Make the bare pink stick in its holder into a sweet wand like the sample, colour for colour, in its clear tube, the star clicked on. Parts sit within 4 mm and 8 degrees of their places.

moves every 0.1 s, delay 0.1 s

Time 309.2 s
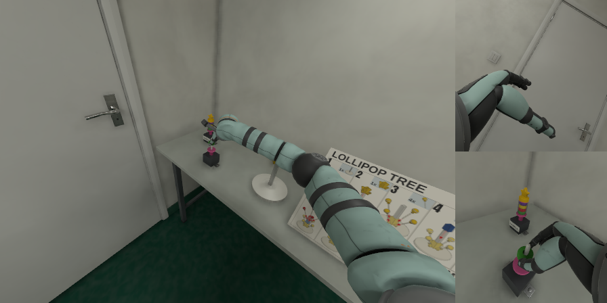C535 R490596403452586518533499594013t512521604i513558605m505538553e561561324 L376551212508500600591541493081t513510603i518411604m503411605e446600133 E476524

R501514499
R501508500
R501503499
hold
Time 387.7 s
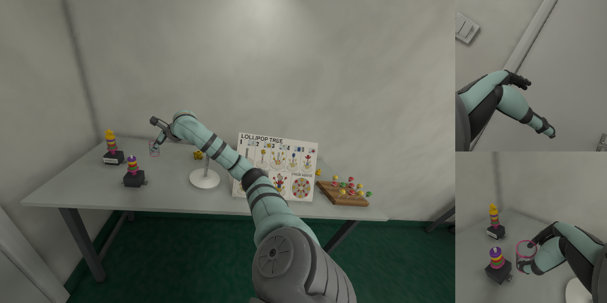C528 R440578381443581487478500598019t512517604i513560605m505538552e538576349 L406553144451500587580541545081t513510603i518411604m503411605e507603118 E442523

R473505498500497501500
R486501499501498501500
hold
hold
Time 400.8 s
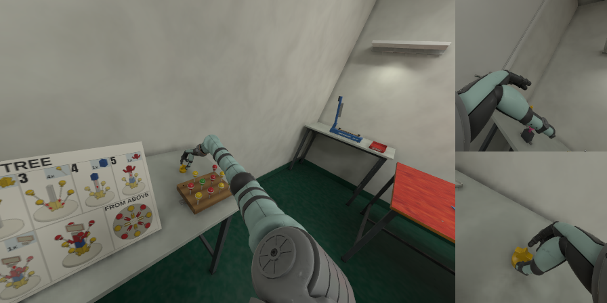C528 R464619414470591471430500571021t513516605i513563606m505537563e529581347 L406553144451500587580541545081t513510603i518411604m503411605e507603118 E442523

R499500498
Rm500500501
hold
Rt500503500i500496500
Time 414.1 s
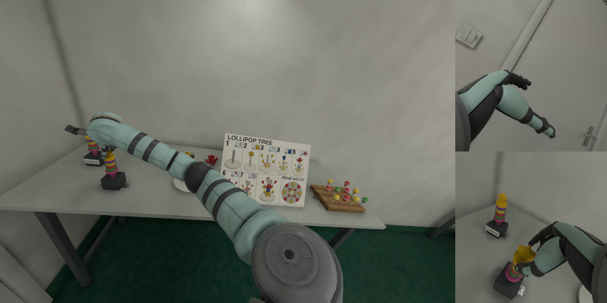C528 R403588373460592502490494599026t513512604i513566605m505537561e494571337 L406553144451500587580541545081t513510603i518411604m503411605e508603118 E442523

hold
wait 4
R504494499
R507486499
R510476499
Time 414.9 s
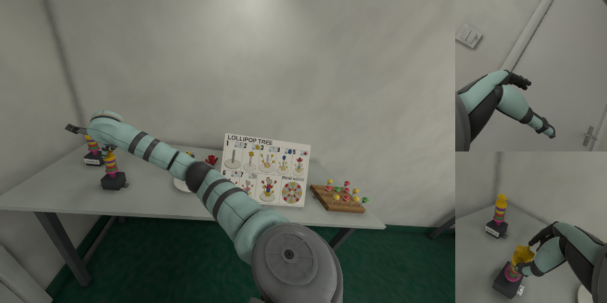C528 R404586373460592502490494599026t513512604i513566605m505537562e495571337 L406553144451500587580541545081t513510603i518411604m503411605e508603118 E442523

R511469499
R514466495e505486506
R520465488
R526469482
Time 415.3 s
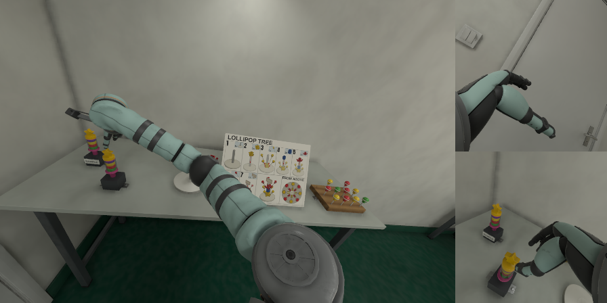C528 R410573371460592502490493599026t513512604i513566605m505537562e497566340 L406553144451500587580541545081t513510603i518411604m503411605e508603118 E442523

R531477478
R530484479
R523489484
R514494490
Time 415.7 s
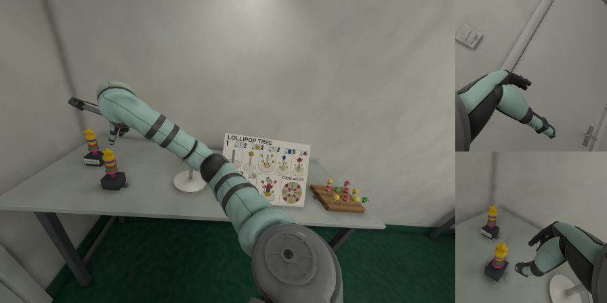C528 R422564363460592503490493599026t513512604i513566605m505537562e504566344 L406553144451500587580541545081t513510603i518411604m503411605e507603118 E442523

R506497495
hold
hold
hold
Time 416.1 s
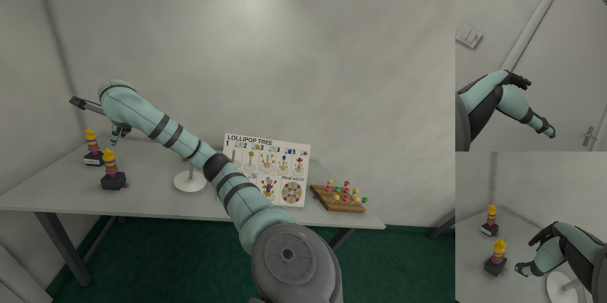C528 R424563361460592502490493599026t513512604i513566605m505537562e506566345 L406553144451500587580541545081t513510603i518411604m503411605e507603118 E442523

hold
hold
hold
hold
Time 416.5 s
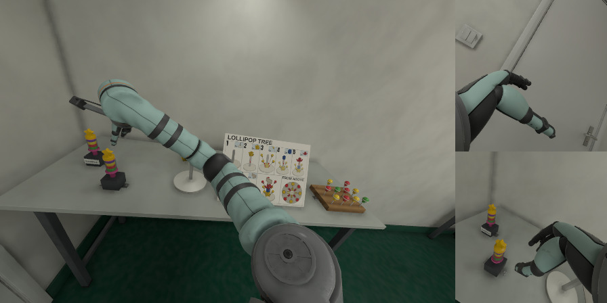C528 R424563361460592502490494599026t513512604i513566605m505537562e506566345 L406553144451500587580541545081t513510603i518411604m503411605e507603118 E442523

hold
hold
hold
hold
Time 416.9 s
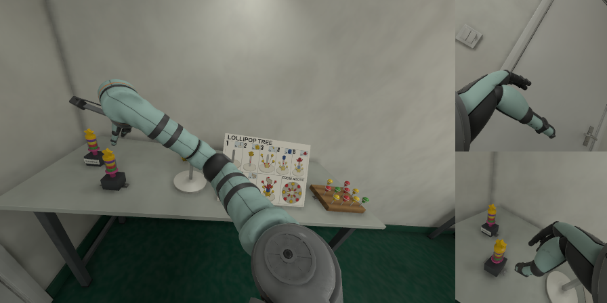C528 R424563361460592502490494599026t513512604i513566605m505537562e506566344 L406553144451500587580541545081t513510603i518411604m503411605e507603118 E442523

done
